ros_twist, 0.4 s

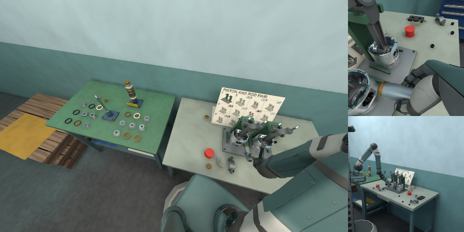R 465 1 107, 36 55 -75, 42 -81 -40, 28, tips 13 25 124, 21 68 125, 4 67 125. Base. Head 40 55. Camera -5 219 841, 44 37 -82, 64 -77 0

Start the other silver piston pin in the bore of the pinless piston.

twist: {linear: {x: 0.016, y: 0.076, z: -0.072}, angular: {x: 0.18, y: 0.08, z: -0.11}}
gripper: {position: 0.013}
thumb: {thumb_x: 0.000, thumb_y: 0.000, thumb_z: 0.000}
index: {index_x: 0.000, index_y: 0.000, index_z: 0.000}
middle: {middle_x: 0.000, middle_y: 0.000, middle_z: 0.000}
cmd_vel: {linear: {x: 0.000, y: 0.000}, angular: {z: 0.000}}
head: {pan: 0.00, tilt: 0.00}
